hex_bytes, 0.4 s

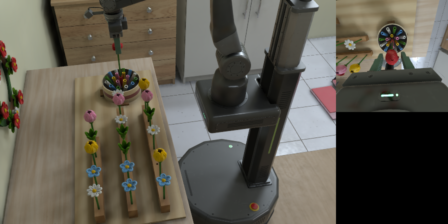R -194 795 1189, 2 100 -1, -17 1 98, 51. Base. Camera 1030, 0 69 72, 100 0 0

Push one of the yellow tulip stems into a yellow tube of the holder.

7FB7FF7578008008008A6800800800
